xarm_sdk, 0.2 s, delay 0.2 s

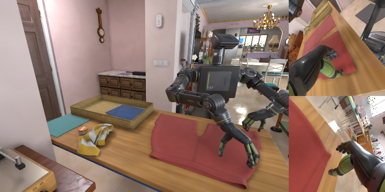R 682 -137 896, 27 -14 -95, 45 89 0, 78, tips 15 0 124, 21 92 126, 4 94 125, -12 95 122, -28 96 107. L 363 126 846, -1 0 -100, 29 96 0, 50, tips 15 -15 124, 21 -79 126, 4 -80 125, -12 -80 122, -27 -82 109. Base. Camera 1159 -437 1295, -95 -9 -31, -9 100 -1
right.set_servo_cartesian([682.3, -137.3, 896.1, -179.8, 17.9, 153.3])
right.set_gripper_position(694)
right.move_thumb(15.2, 0.0, 124.3)
right.move_index(21.0, 92.3, 125.5)
right.move_middle(4.0, 94.4, 125.3)
right.move_ring(-12.5, 94.8, 121.6)
right.move_little(-28.1, 95.6, 106.8)
left.set_servo_cartesian([363.3, 126.4, 845.8, 180.0, -0.4, 163.4])
left.set_gripper_position(439)
left.move_thumb(14.5, -14.6, 124.1)
left.move_index(21.0, -78.7, 125.6)
left.move_middle(4.1, -79.6, 125.3)
left.move_ring(-12.4, -80.0, 121.6)
left.move_little(-27.2, -82.3, 109.1)
base.move(0.0, 0.0, 0.0)

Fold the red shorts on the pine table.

right.set_servo_cartesian([683.2, -136.1, 886.0, -179.8, 17.9, 153.3])
right.set_gripper_position(475)
right.move_thumb(15.2, 12.7, 124.4)
right.move_index(21.0, 79.7, 125.8)
right.move_middle(4.1, 81.4, 125.4)
right.move_ring(-12.4, 81.6, 121.7)
right.move_little(-27.2, 86.1, 109.5)
left.set_servo_cartesian([362.6, 125.7, 834.6, 179.9, -0.4, 163.3])
left.set_gripper_position(442)
left.move_thumb(14.7, -14.3, 124.1)
left.move_index(21.0, -79.0, 125.7)
left.move_middle(4.1, -79.8, 124.9)
left.move_ring(-12.5, -79.6, 121.6)
left.move_little(-27.1, -82.1, 109.1)
